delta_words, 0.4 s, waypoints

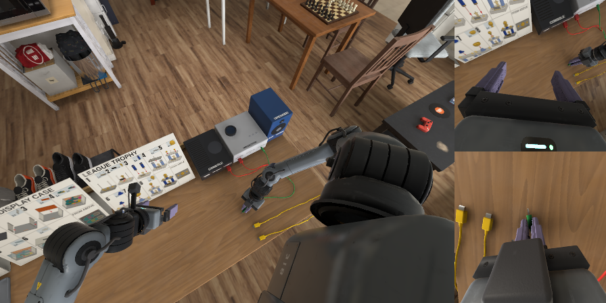R 93 962 152, -29 91 -30, -72 0 69, 10. L -229 643 106, 11 90 41, 99 -7 -12, 94. Base. Camera 980, 0 90 44, 100 0 0

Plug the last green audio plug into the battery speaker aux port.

R up 12 cw 1 close 10 L right 0 B500500500
